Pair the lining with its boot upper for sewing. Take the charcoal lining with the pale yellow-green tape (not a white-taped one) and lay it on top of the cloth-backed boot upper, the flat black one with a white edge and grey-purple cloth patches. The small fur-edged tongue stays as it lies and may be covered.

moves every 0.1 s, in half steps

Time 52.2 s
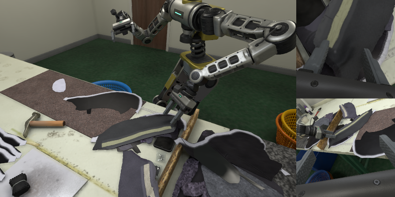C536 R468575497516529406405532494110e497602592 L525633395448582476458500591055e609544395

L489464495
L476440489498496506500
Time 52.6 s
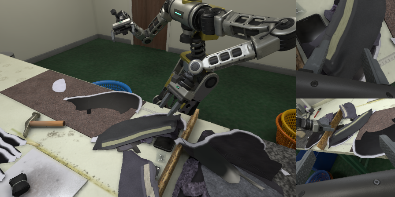C536 R468575497516529406405532494110e497602592 L519619392445579472455500589055e612541397

L437418471492490512500
L431422469493488514500
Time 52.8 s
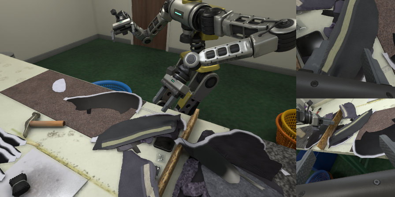C536 R468575497516529406405532494110e497602592 L513612390443576469453501588055e610542396

L436426470493488514500
L450442478495490511500
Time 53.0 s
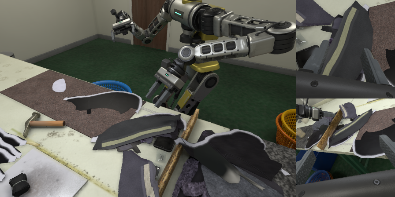C536 R468575497516529406405532494110e497602592 L505602386440571463448500585055e607543394

L464462485497494508500
L481480492
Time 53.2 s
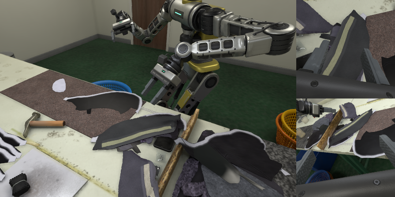C536 R468575497516529406405532494110e497602592 L502599385440570462446500584055e604544393

L495494497499498502500
hold
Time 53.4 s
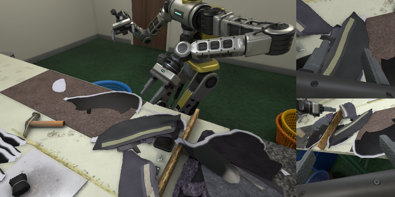C536 R468575497516529406405532494110e497602592 L501599384440570461445500584055e604544393

hold
hold
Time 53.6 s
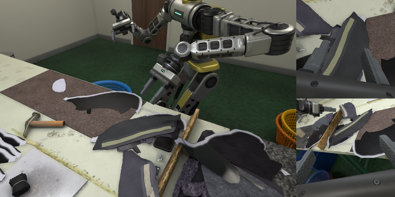C536 R468575497516529406405532494110e497602592 L501599384440570461446500584055e604544393

hold
hold
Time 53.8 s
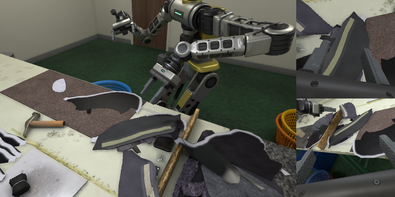C536 R468575497516529406405532494110e497602592 L501599385440570461446500584055e604544393

hold
hold
